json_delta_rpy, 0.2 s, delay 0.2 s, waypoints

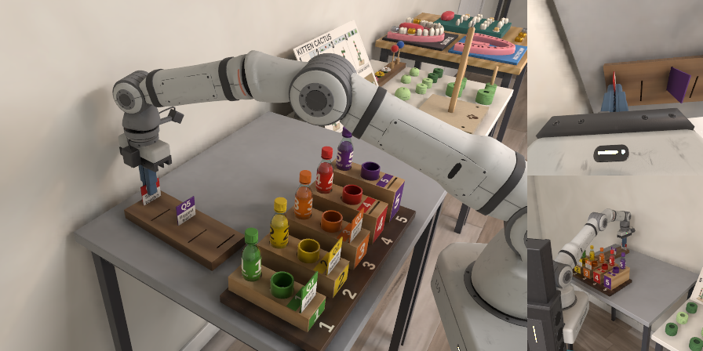R 764 -218 837, 0 0 -100, -83 56 0, 2. Base. Camera 471 610 1417, 5 -84 -54, -100 -6 1

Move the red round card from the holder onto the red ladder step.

{"arm": {"position": {"x": -8.3, "y": 1.2, "z": 64.2}, "rotation": {"roll": 0.0, "pitch": -0.1, "yaw": 0.0}, "grip": 0.00}, "base": {"forward": -0.4, "left": 0.0, "turn_left": 0.0}}
